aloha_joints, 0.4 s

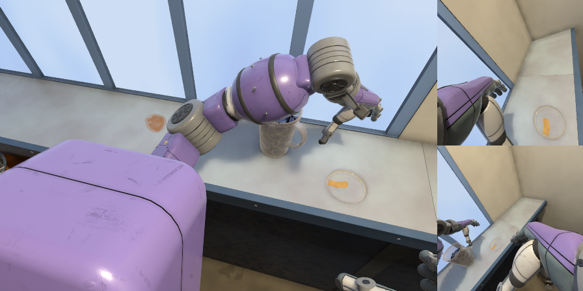R joints 134 46 -56 117 103 -91 119, 351 -39 342, 1 75 -66, 93 -25 -27, 96, tips 15 -12 123, 21 106 124, 4 106 125, -13 107 122. L joints 111 38 -58 80 64 -96 33, 594 212 195, -1 0 -100, -100 1 1, 96, tips 15 24 116, 21 -118 117, 4 -119 118, -13 -119 115. Torso joints 498. Camera 160 -31 677, 27 57 -78, 87 -48 -5
[1.937, 0.663, -1.010, 1.397, 1.113, -1.668, 0.578, 1.00, 0.015, 0.024, 0.116, 0.021, -0.118, 0.117, 0.004, -0.119, 0.118, -0.013, -0.119, 0.115, 2.340, 0.799, -0.982, 2.047, 1.794, -1.586, 2.075, 1.00, 0.015, -0.012, 0.123, 0.021, 0.106, 0.124, 0.004, 0.106, 0.125, -0.013, 0.107, 0.122, 0.498]

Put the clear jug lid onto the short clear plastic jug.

[1.817, 0.598, -1.033, 1.414, 1.060, -1.542, 0.572, 1.00, 0.016, 0.025, 0.115, 0.021, -0.117, 0.117, 0.004, -0.119, 0.118, -0.013, -0.118, 0.115, 2.340, 0.799, -0.982, 2.048, 1.793, -1.586, 2.075, 1.00, 0.015, -0.012, 0.123, 0.021, 0.106, 0.124, 0.004, 0.106, 0.125, -0.013, 0.107, 0.122, 0.498]
